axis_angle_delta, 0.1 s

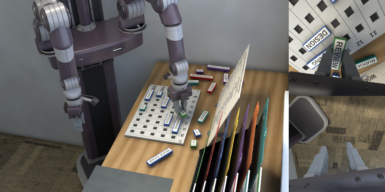R 317 -188 77, 0 0 -100, 90 -43 0, 42. L 408 241 54, -1 1 -100, 1 100 1, 24. Base. Camera 1584 -374 1106, -75 29 -59, 41 91 -8

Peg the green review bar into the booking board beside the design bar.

right position: 0.0 0.0 0.0; rotation: 1.00 -0.07 -0.01 0.1
left position: 2.5 -5.3 0.0; rotation: -0.04 0.00 -1.00 20.0; gripper: 0.0
base: 0.0 0.0 0.0
